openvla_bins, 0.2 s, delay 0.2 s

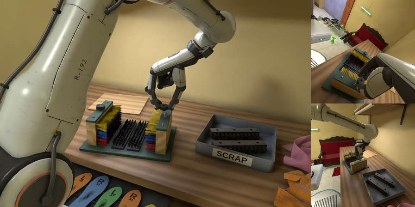R 29 1 834, -7 92 39, -97 -16 19, 22, tips 21 43 177, 34 87 178, 9 86 177, -15 61 79, -31 59 72. Base. Camera 461, 4 -93 -38

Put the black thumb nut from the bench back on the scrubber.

130 130 126 128 128 128 12 128 128 128 128 128 128 128 128 128 128 128 128 128 128 128 128 128 128
